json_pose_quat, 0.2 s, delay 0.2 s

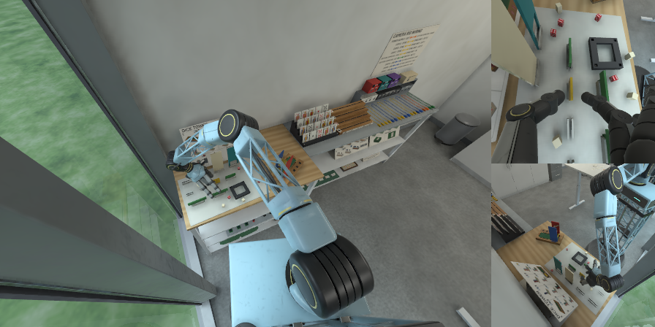R 672 347 85, 8 -56 -82, -96 -27 9, 29, tips 0 -27 176, 30 124 157, 0 25 178, -30 122 159. Camera 14 197 1087, 60 -6 -80, -10 -100 0
{"arm": {"position": [0.672, 0.347, 0.085], "rotation": [0.212, 0.769, -0.567, 0.207], "gripper": 0.029, "thumb": [0.000, -0.027, 0.176], "index": [0.030, 0.124, 0.157], "middle": [0.000, 0.025, 0.178], "ring": [-0.030, 0.122, 0.159]}}

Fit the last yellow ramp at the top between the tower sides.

{"arm": {"position": [0.672, 0.347, 0.076], "rotation": [0.209, 0.771, -0.564, 0.211], "gripper": 0.024, "thumb": [0.000, -0.023, 0.176], "middle": [0.000, 0.022, 0.178], "ring": [-0.030, 0.125, 0.157]}}
